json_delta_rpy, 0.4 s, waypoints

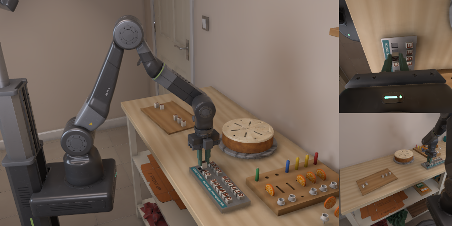R 524 -52 66, 0 0 -100, 96 29 0, 19. Base. Camera 340 -1179 802, 5 91 -42, 100 -7 -4

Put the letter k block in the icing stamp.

{"arm": {"position": {"x": -1.0, "y": 0.7, "z": -2.5}, "grip": 0.11}, "base": {"forward": 0.3, "left": 0.9, "turn_left": 0.0}}
